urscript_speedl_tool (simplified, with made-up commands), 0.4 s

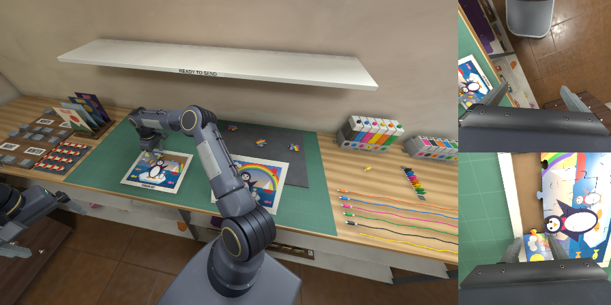R -359 647 556, 0 100 0, -20 0 -98, 56. L -424 435 129, 0 100 0, -60 0 -80, 110. Base. Head -53 49. Camera 675, 0 75 66, 100 0 0

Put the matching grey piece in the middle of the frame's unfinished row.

right: speedl(in_tool([0.108, -0.031, -0.061, 0.00, 0.00, 0.52]), a=5)
right: rq_move(124)
left: speedl(in_tool([0.000, 0.000, 0.000, 0.00, 0.00, 0.00]), a=5)
left: rq_move(0)
set_base([0.000, 0.000, 0.000])
set_head([0.00, 0.00])
